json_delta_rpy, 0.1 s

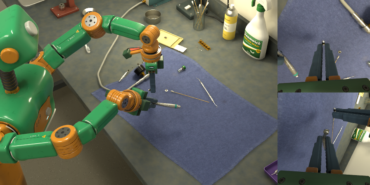R 455 170 91, 32 67 -68, 24 63 74, 8. L 435 268 64, 4 -4 -100, -20 98 -5, 5. Camera 688 -887 1215, -18 69 -70, 97 22 -4

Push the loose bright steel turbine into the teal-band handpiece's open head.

{"right": {"position": {"x": -3.0, "y": 3.6, "z": 3.1}, "rotation": {"roll": 2.5, "pitch": 3.3, "yaw": -0.6}, "grip": 0.01}, "left": {"position": {"x": 0.5, "y": -3.2, "z": 7.3}, "rotation": {"roll": 0.5, "pitch": -2.3, "yaw": -0.1}, "grip": 0.08}}
